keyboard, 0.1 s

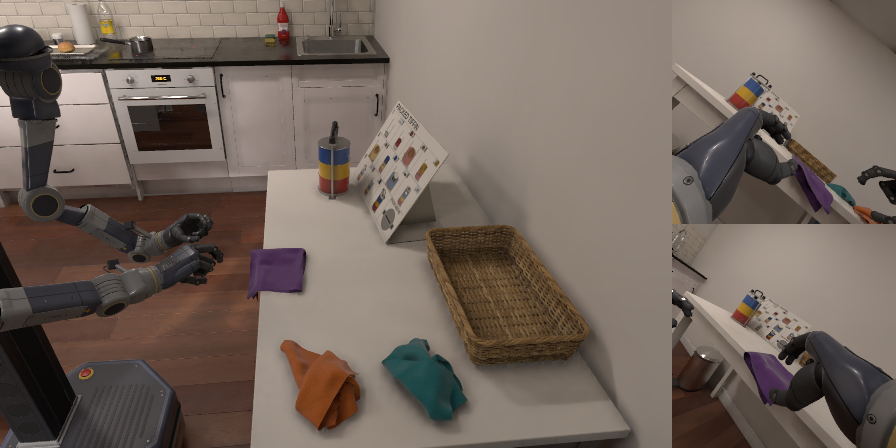R -300 700 858, 51 71 49, 53 -71 47, 46, tips 15 16 124, 24 78 125, 7 78 125, -10 41 66, -22 39 60. L -377 739 1071, 76 -17 -62, -50 46 -74, 32, tips 15 -23 124, 24 -70 125, 6 -70 125, -10 -40 66, -22 -39 59. Base. Camera 1604, 0 55 83, 100 0 0

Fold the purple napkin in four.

R> d2 r1 s4 e2 L> x1
